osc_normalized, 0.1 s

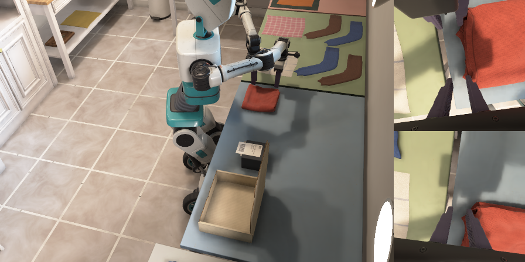R 471 99 35, -5 -3 -100, -32 -95 4, 30. L 346 140 36, 3 -5 -100, -32 -95 4, 30. Base. Camera 64 -1725 1452, -3 72 -69, 100 -2 -7

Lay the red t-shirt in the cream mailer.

[-0.002, -0.005, 0.017, 0.000, 0.000, 0.000, 0.53, -0.001, -0.006, 0.018, 0.000, 0.000, 0.000, 0.53, 0.000, 0.000, 0.000]
